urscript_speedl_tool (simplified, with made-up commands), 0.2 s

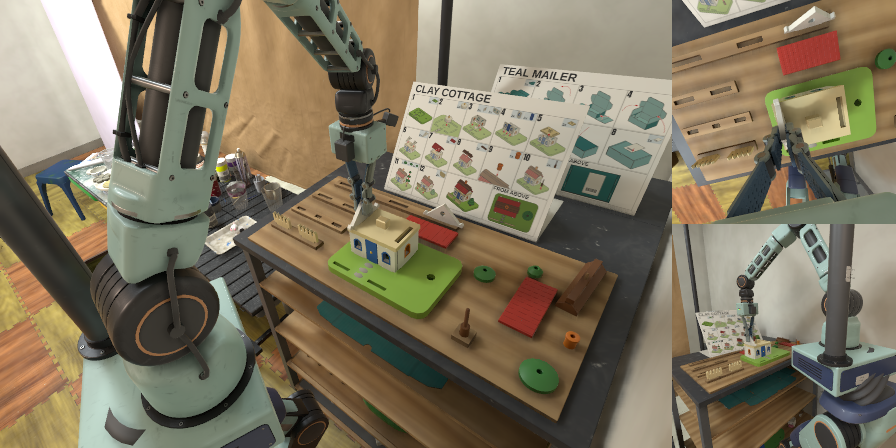R 7 462 665, 0 100 0, 75 0 -66, 8. Base. Camera 598, -7 61 79, 99 11 0

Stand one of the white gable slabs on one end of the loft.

speedl(in_tool([0.001, 0.000, 0.002, 0.00, 0.00, 0.00]), a=5)
rq_move(219)
set_base([0.000, 0.000, 0.00])
